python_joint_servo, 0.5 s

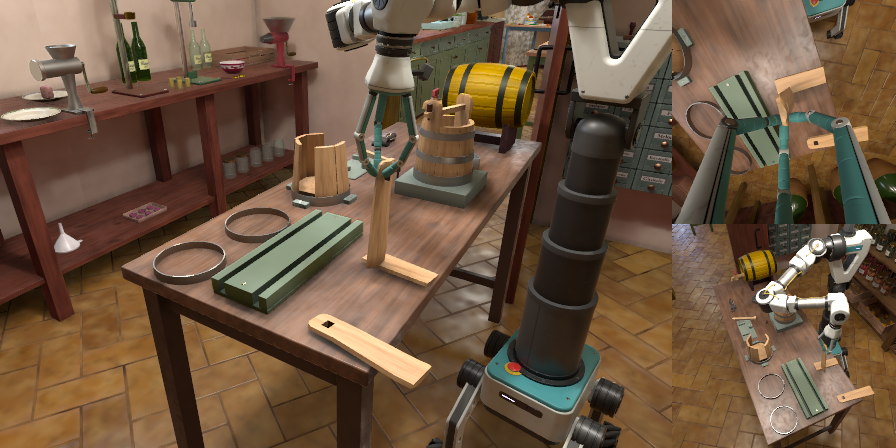R joints 59 58 -62 131 76 -105 21, 456 -257 215, 2 -8 -100, 69 72 -5, 7, tips 0 -8 199, 12 7 199, -7 4 199. Torso joints 454. Base. Camera 1121 230 517, -67 -59 -45, -66 75 0
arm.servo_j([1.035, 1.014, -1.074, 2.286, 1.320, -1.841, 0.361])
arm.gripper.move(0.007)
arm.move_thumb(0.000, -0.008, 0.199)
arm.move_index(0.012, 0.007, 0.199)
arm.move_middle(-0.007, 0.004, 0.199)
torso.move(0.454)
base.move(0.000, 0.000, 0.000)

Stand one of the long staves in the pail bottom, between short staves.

arm.servo_j([1.130, 1.037, -1.117, 2.290, 1.387, -1.836, 0.368])
arm.gripper.move(0.000)
arm.move_thumb(0.000, -0.003, 0.198)
arm.move_index(0.003, 0.001, 0.195)
arm.move_middle(-0.002, 0.002, 0.197)
